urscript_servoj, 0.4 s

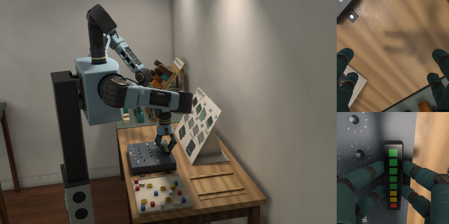R joints 75 2 -109 88 -105 70 -80, 350 69 58, -1 0 -100, 99 -15 -1, 15, tips 19 -15 130, 19 16 131, -19 16 131, -19 -15 131. L joints -26 127 -7 133 94 -42 -2, 327 328 156, 0 0 -100, -65 76 0, 99, tips 19 58 131, 19 -58 131, -19 -58 131, -19 57 131. Torso joints 831. Base. Camera -194 -1650 902, 29 89 -34, 94 -33 -4
servoj([1.3031, 0.0303, -1.9065, 1.5410, -1.8329, 1.2298, -1.3951]) # right
rq_move(221) # right
set_thumb([0.019, -0.015, 0.130]) # right
set_index([0.019, 0.016, 0.131]) # right
set_middle([-0.019, 0.016, 0.131]) # right
set_ring([-0.019, -0.015, 0.131]) # right
servoj([-0.4461, 2.2095, -0.1182, 2.3140, 1.6443, -0.7354, -0.0406]) # left
rq_move(29) # left
set_thumb([0.019, 0.058, 0.131]) # left
set_index([0.019, -0.058, 0.131]) # left
set_middle([-0.019, -0.058, 0.131]) # left
set_ring([-0.019, 0.057, 0.131]) # left
set_torso([0.831])
set_base([0.000, 0.000, 0.0000])

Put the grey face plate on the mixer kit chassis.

servoj([1.2996, 0.0285, -1.9087, 1.5359, -1.8346, 1.2267, -1.3974]) # right
rq_move(213) # right
set_thumb([0.019, -0.018, 0.130]) # right
set_index([0.019, 0.019, 0.131]) # right
set_middle([-0.019, 0.019, 0.131]) # right
set_ring([-0.019, -0.018, 0.131]) # right
rq_move(30) # left
set_thumb([0.019, 0.057, 0.131]) # left
set_index([0.019, -0.057, 0.131]) # left
set_middle([-0.019, -0.057, 0.131]) # left
set_ring([-0.019, 0.058, 0.131]) # left
set_base([0.000, 0.000, 0.0002])
